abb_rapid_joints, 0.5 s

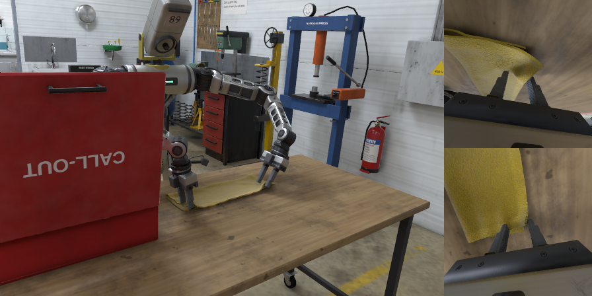R joints 83 26 -111 84 -89 56 -36, 468 -84 30, 0 18 -98, 100 6 1, 40. L joints 69 60 -97 81 116 -56 -80, 451 281 32, 1 -50 -87, 100 6 -3, 40. Torso joints 448. Base. Camera 1470 -650 573, -78 55 -28, 56 83 5
T_ROB_R: MoveAbsJ [82.5,26.2,-111.3,84.4,-89.0,56.1,-36.1], vmax, fine, tool0;
T_ROB_R: g_MoveTo 40.0;
T_ROB_L: MoveAbsJ [69.3,59.8,-96.7,81.1,116.2,-55.8,-79.7], vmax, fine, tool0;
T_ROB_L: g_MoveTo 40.4;
Set_torso [448.2];
Set_base [0.0,0.0,0.0];

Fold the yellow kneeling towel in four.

T_ROB_R: MoveAbsJ [82.3,25.1,-110.5,81.4,-87.6,56.9,-38.2], vmax, fine, tool0;
T_ROB_R: g_MoveTo 68.4;
T_ROB_L: MoveAbsJ [69.4,58.1,-96.0,78.2,116.7,-57.1,-80.6], vmax, fine, tool0;
T_ROB_L: g_MoveTo 67.6;
Set_base [0.0,-0.1,0.0];
